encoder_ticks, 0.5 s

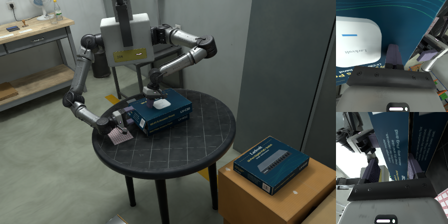R joints 39 26 -54 79 138 -74 -3, 471 -30 833, -39 92 3, -1 3 -100, 66. L joints 92 36 -110 119 75 -54 110, 449 72 863, 14 -32 -94, 36 -86 35, 0. Torso joints 265. Base. Camera 1884 61 1724, -84 6 -54, 14 99 -9
2491,2347,1430,2948,3617,1209,2011,66,3097,2460,798,3402,2901,1439,3297,0,265,0,0,2048

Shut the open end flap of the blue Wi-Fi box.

2482,2342,1431,2934,3615,1202,1996,43,3089,2456,792,3398,2892,1441,3300,1,265,0,0,2048
